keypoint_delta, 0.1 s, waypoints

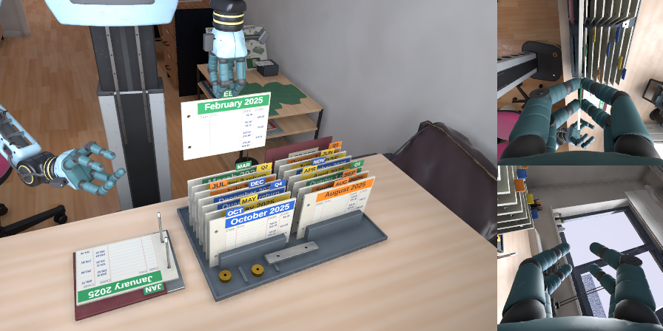R -256 458 588, 88 -31 -36, -34 -94 -1, 26, tips 19 -21 131, 19 21 131, -19 21 131, -19 -21 131. L -29 336 731, -1 100 -1, 40 -1 -91, 0, tips 19 7 128, 19 -5 128, -19 -5 129, -19 6 129. Base. Camera 1438, 4 59 81, 100 -6 0

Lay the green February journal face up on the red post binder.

R515479477508475547504487542i500500500m500500500r500499500 L507478496481499494485499496t500482490i500528480m500530478r500469478 B500499500
